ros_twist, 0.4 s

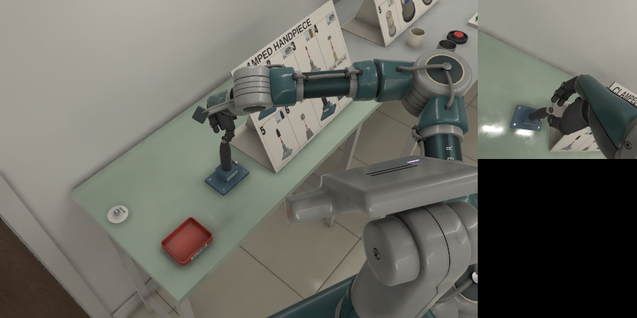R 578 -29 181, -1 0 -100, 99 11 -1, 24, tips 15 27 124, 23 66 125, 6 66 125, -10 40 66, -21 39 60. Base. Camera -31 193 864, 59 -25 -77, -42 -91 -3

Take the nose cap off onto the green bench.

twist: {linear: {x: 0.003, y: -0.002, z: -0.043}, angular: {x: 0.00, y: 0.00, z: 0.00}}
gripper: {position: 0.024}
thumb: {thumb_x: 0.000, thumb_y: 0.000, thumb_z: 0.000}
index: {index_x: 0.000, index_y: 0.000, index_z: 0.000}
middle: {middle_x: 0.000, middle_y: 0.000, middle_z: 0.000}
ring: {ring_x: 0.000, ring_y: 0.000, ring_z: 0.000}
little: {little_x: 0.000, little_y: 0.000, little_z: 0.000}
cmd_vel: {linear: {x: 0.000, y: 0.000}, angular: {z: 0.000}}
